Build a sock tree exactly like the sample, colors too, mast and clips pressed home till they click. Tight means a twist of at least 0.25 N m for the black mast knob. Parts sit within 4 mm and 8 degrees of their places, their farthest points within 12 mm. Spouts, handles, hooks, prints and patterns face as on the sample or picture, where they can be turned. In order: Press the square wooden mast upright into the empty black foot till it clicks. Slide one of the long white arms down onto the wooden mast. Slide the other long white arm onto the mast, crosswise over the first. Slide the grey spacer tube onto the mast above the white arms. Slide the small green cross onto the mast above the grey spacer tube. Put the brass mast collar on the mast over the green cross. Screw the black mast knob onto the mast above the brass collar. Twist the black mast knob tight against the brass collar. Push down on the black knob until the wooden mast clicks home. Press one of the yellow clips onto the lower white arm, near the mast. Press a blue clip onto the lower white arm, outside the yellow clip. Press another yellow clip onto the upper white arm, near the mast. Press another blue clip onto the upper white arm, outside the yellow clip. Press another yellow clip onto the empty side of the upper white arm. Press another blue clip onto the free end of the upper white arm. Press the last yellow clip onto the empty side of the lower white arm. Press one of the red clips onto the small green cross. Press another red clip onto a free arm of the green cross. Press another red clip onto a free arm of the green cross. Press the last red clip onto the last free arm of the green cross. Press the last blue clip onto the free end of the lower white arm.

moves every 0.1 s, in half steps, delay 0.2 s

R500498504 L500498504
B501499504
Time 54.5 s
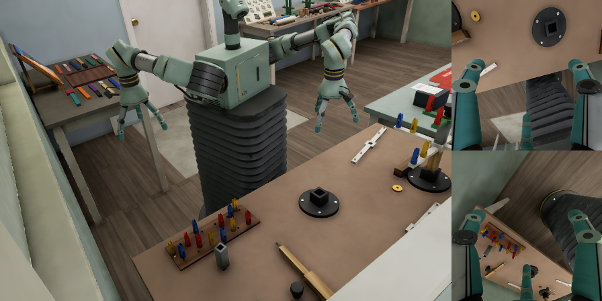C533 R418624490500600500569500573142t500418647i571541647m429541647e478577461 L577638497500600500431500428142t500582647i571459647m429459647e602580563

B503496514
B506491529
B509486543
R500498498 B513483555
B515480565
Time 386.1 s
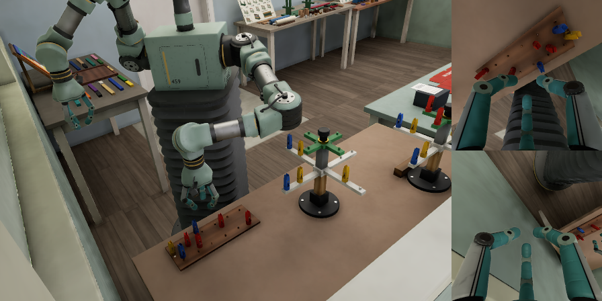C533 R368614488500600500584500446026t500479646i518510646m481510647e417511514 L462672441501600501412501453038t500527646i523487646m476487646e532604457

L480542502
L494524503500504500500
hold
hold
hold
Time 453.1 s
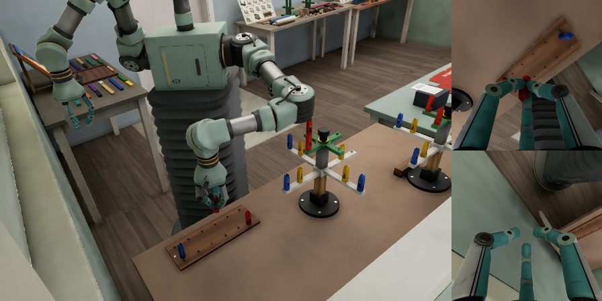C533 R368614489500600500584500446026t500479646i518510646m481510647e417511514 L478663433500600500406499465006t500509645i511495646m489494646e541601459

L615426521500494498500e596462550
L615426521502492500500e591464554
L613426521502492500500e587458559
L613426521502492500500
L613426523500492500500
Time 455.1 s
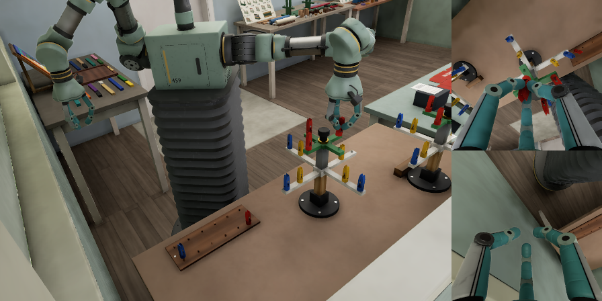C533 R368614489500600500584500446026t500479646i518510646m481510647e416511513 L570619451499600500415500447006t500508645i511495646m489494646e596580512

L498522504
L496508502i478508486m522509486
hold
hold
hold
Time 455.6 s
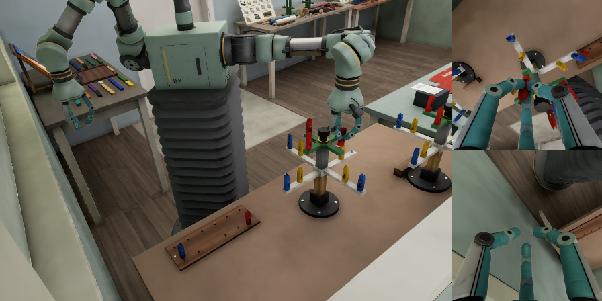C533 R368614488500600500584500446026t500479646i518510646m481510647e416511513 L572626451500600500415500447006t500508645i511494646m489494646e597582515

hold
hold
hold
L496494502
hold
hold
Li477508485m522508486
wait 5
L494500503501502494500
L492502503503504490500t500489494
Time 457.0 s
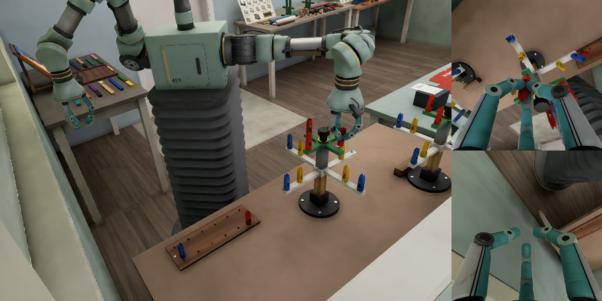C533 R368614488500600500584500446026t500479646i518510646m481510647e417511513 L571626451500600500415500447006t500508645i511494646m489494646e597582515

L488504501504506485500
L488502501504508485500
L490500503505506489500
L496498502
hold
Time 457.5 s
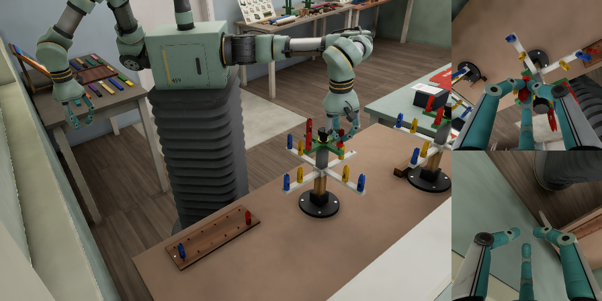C533 R368614488500600500584500446026t500479646i518510646m481510647e416511513 L570627451508600502414508450006t500508645i511494646m489494646e596581512

hold
hold
hold
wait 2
L496498502500492500500
L496502502500486500500
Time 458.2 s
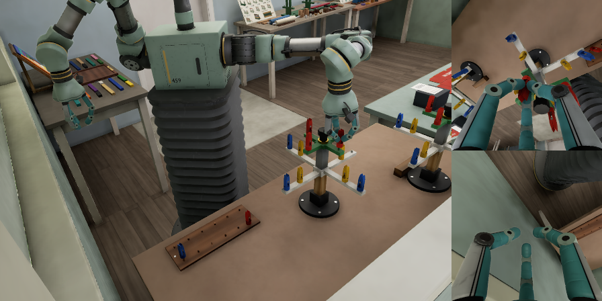C533 R368614488500600500584500446026t500479646i518510646m481510647e417511513 L570627451509599504413510451006t500508645i511494646m489494646e596581511

L496502502500486500500
L498504502
L498504502
L498506502
L498506504t500490495i476508485m523508486
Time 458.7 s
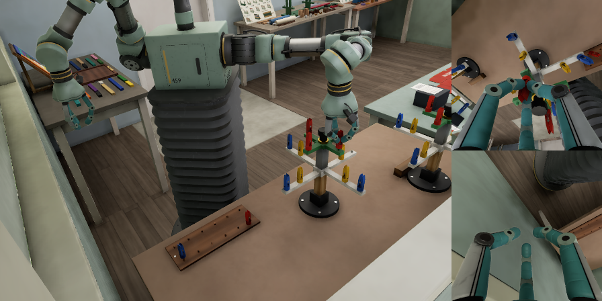C533 R368614488500600500584500446026t500479646i518510646m481510647e417511513 L570628451509600504417510445006t500508645i511494646m489494646e596581510

L498504504
L498502504
hold
L498498502
hold
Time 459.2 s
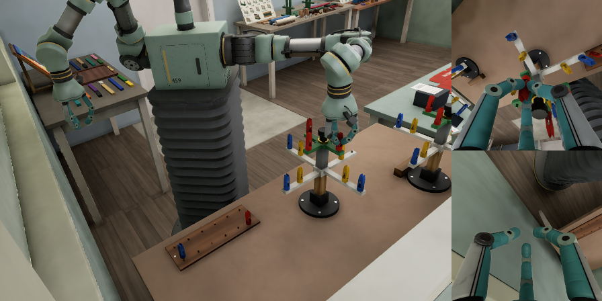C533 R368614488500600500584500446026t500479646i518510646m481510647e417511513 L570630451509599504417510445006t500509645i511494646m489494646e596582511

hold
L498506502
L498514502
L498522504
L498528504
